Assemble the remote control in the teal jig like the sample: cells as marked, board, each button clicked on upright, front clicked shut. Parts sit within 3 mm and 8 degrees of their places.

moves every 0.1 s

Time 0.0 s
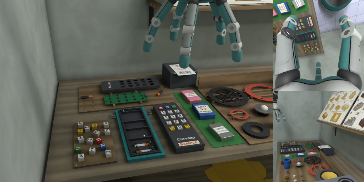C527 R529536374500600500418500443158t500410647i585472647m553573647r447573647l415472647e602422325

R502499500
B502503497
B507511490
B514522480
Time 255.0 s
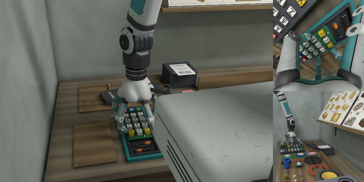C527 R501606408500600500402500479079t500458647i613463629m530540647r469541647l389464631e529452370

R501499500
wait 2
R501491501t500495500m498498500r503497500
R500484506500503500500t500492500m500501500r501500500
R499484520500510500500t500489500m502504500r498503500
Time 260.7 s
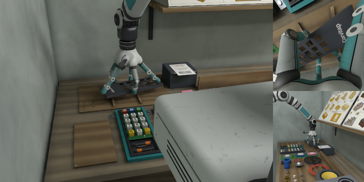C527 R493604467500600500455500589091t500449648i613463629m532545647r468545647l389464630e530481393

R501499499
hold
hold
hold
R502495494500499500500
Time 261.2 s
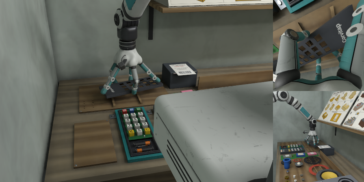C527 R493604467500600500455500589091t500449648i613463629m532545647r468545647l389464630e530481392

R503491487500496500500
R504491476501490500500
R505494466500484500500
R505497460500479500500
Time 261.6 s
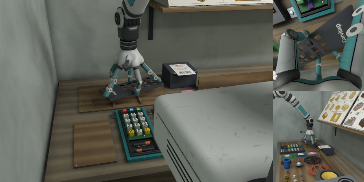C527 R494601459500600501445500584091t500449648i613463629m532545647r468545647l389464630e530472388

R505499459500475500500
R506499461500474499500
R506498463499474499500
R505499464499473500500
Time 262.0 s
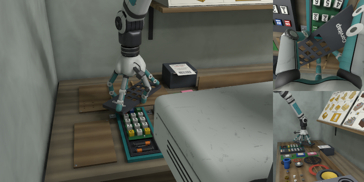C527 R496601442501600501418500558091t500449648i613463629m532545647r468545647l389464630e530462381

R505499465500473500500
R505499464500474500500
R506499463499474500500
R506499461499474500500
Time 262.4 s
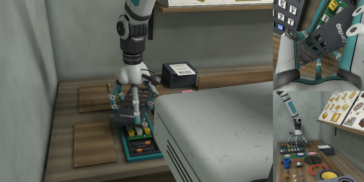C527 R499601424500600501401500515090t500449648i613463629m531544647r469545647l389464630e531455374

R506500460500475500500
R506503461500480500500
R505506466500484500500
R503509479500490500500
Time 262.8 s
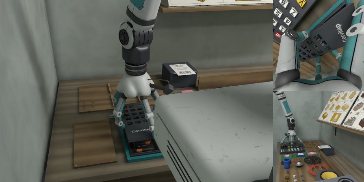C527 R501603407500600501402500482088t500450648i613463629m531545647r470542647l389464630e530450368

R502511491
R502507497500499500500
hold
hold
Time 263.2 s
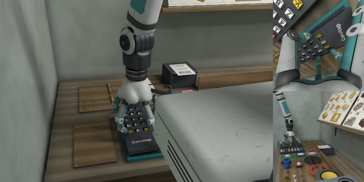C527 R501605405499600502402500478079t500456647i613463629m529539646r470540647l389464630e529451368

hold
Rr502500500
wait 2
R502502498t500501500m500499500r501500500l499500499
R502500498t500501500m500500501r500500501l499500500
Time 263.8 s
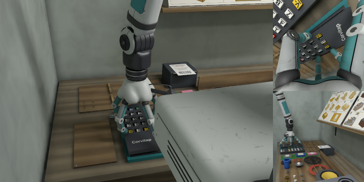C527 R501604405499600501402500478079t500456647i613463629m529539646r470540647l389464631e529451368

R501499498t500499500m501501500r500501500
R499499498r499501500
R499499499t500498500m502502500r499502500l500500501
Rt500498500l502500502
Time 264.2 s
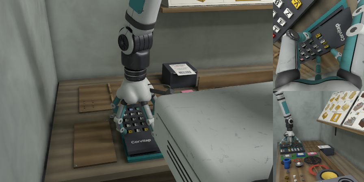C527 R500604405500600501402500478082t500454647i613463629m529540646r469540647l388464630e529450368

Rt500495500m503504500r496505500l501500501
Rt500489500m505507501r495507500l499500499
Rt500487500m507510501r494509500
Rt500489500m508511501r495508500
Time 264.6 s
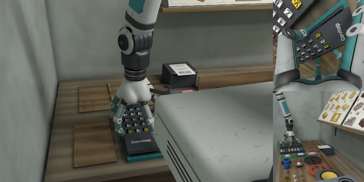C527 R500604405500600501402501478103t500442647i613463629m535548647r464548647l390464632e529451368

Rm504506500r498505500l497499497
Rm501501500r500501500
Rm499498500
R499500500499501500500m498498500l497499497
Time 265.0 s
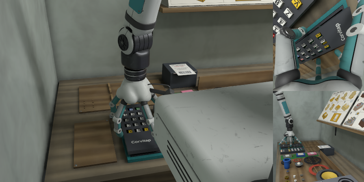C527 R500604405500600501402501478110t500438647i613463629m538552647r463551647l389464631e529451368

R498502500498502500500
R499505500
R501506500
R501505499
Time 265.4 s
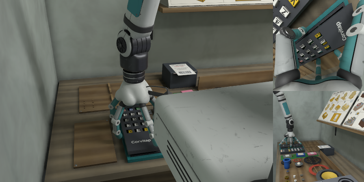C527 R499607405500600500402500480108t500438647i613463629m536551647r463551647l389464631e527453369

R501503499
R501502499
hold
hold
hold
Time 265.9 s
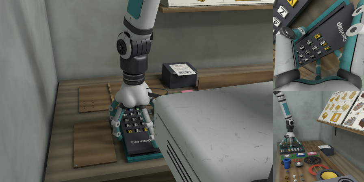C527 R499608405500600500402500480108t500438647i613463629m536551647r463550647l389464631e527453370

Rt500512500m495493500r505493500
hold
Rt500511500m496494500r505494500
Rt500510500m496495500r504495500
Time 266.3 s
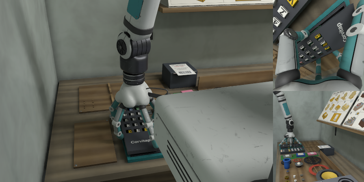C527 R499608405500600500402500480093t500448647i613463629m533545647r467545647l389464631e527453370

Rt500510500m496494500r504494500
Rt500512499
Rt500512498m497494500
hold
Rm498493499
Rr503493499
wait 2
R501498499
R502498500
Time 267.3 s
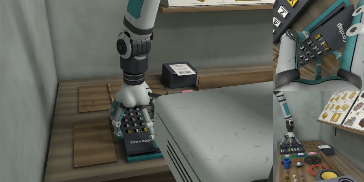C527 R499608405500600500402500480092t500450648i613463629m532546647r468546647l389464630e527453370

R504498501
R506499502500499500500
R505499501
R503499500500499500500
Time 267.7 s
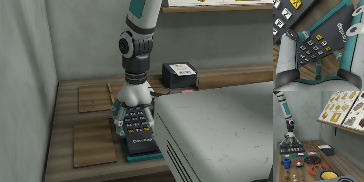C527 R501607406501600500402500479092t500451648i613463629m532546647r468546647l388464630e528453370

hold
hold
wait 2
R502499500
R502500500
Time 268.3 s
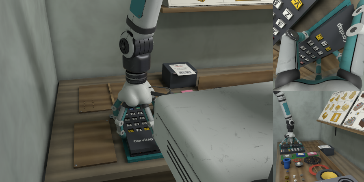C527 R501607406501600500402500478092t500451648i613463629m532546647r468546647l388464630e528453370

R502502499501499500500
R501502499
R501502499
hold
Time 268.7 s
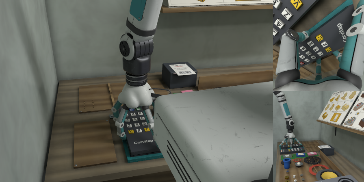C527 R501609406501600500403501478092t500451648i613463629m532546647r468546647l388464630e527454371

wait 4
Rt500487500m505507500r495507500
Rt500486500
Rt500486500
Rt500490499m503503500r497503500
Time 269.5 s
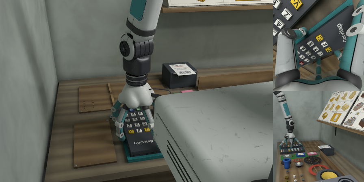C527 R501609406501600500403501478108t500439648i613463629m536551647r464551647l388464630e527454371

Rt500498499m501500500r499500500
Rt500502499
Rt500504499r500499499
hold
Rt500502500
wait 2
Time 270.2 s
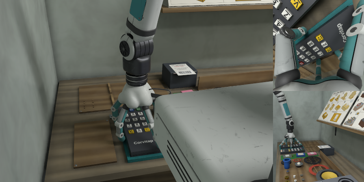C527 R501609406501600500403501478110t500439647i613463629m538552647r463551646l388464630e527454371

R501492499m499498499r501498500l499500499
R500484500500500501500i499500500m500499500
R493480502499500504500t500506500i498501502m497496500r504494500l501500500
R486480504498500508500t500501500i500501500m499499500r501499500l498499498
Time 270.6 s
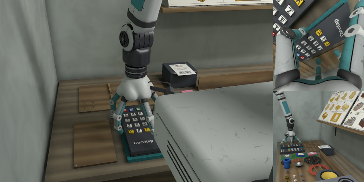C527 R500603406498600500403498478106t500440647i611464631m537550647r464549646l390464632e530450368

R480487505498500510500t500504499i501500499m496496499r503496500l498499498
R478495506498500510500t500497500i504499497m500500499r499502500l496499496
R483501505498500507500m501501500
R489502503499500504500i503499497l497499497
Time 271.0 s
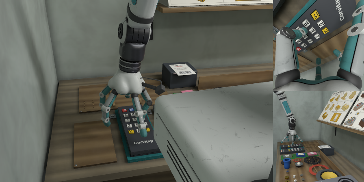C527 R490601409485599496404484478105t500440647i612464630m535549646r465549646l390464632e530451369

R496501501r499501500l498499498
hold
R501499499l497499497
hold
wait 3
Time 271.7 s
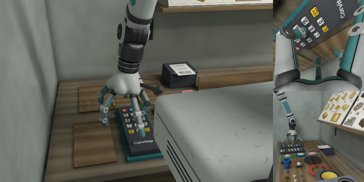C527 R489601409484599496404484478106t500439647i613463629m536549647r464549646l389464630e530451369

R501502499
R501505499
R501505500
R501504500
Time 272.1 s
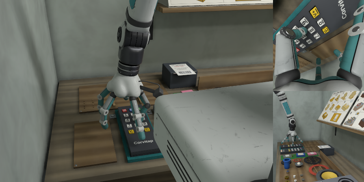C527 R489603409484599496404484478106t500439647i613463629m536549647r464549646l388464630e529453370

R501507499
R501511499
R501514499500500501500
R500516499
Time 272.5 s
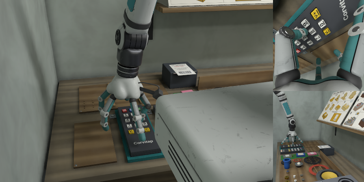C527 R490604409487599498403487478104t500442645i613463629m536549647r464549646l388464630e528454371

R499515498t500496502
R499514499
Rt500496503
hold
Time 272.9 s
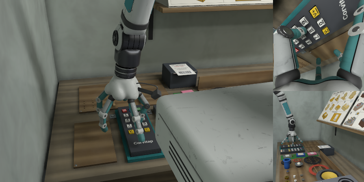C527 R488604409487599498404487476107t500438645i613463629m536549647r464549646l388464630e527454370

R504514501t500499503
R505510501t500501503
R506505502
R507501502t500503502
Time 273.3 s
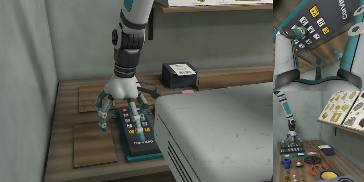C527 R489604409488599498404488476106t500439647i613463629m536549647r464549646l388464630e527454370

R505497501t500502502
R501494499t500499501
R501491498
R501484499t500499498
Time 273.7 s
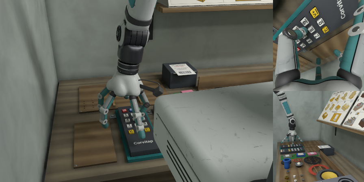C527 R489602409485599497404485478106t500440649i613463629m536549647r464549646l388464630e529452370

R501478499500500501500
R504472495501500496500
R507467490502500492500
R511469485502500490500
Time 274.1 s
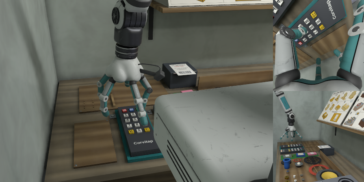C527 R491588406492600499403492478106t500439647i613463629m536549647r464549646l388464630e533444362

R514474483502500490500
R513481485501500494500
R511488488
R507494494
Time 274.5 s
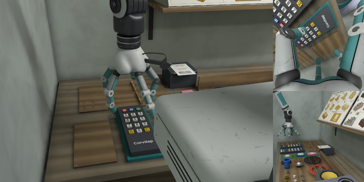C527 R496581400499600500402499478106t500439647i613463629m536549647r464549646l388464630e537438353

hold
R501499499
hold
hold
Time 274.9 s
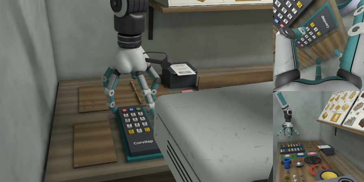C527 R496581400499600500402499478106t500439647i613464629m536549647r464549646l388464630e537437353

hold
hold
hold
hold
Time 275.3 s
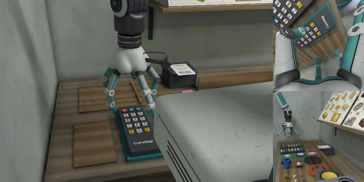C527 R497581400499600500402499478106t500439647i613463629m536549647r464549646l388464630e537437353

done
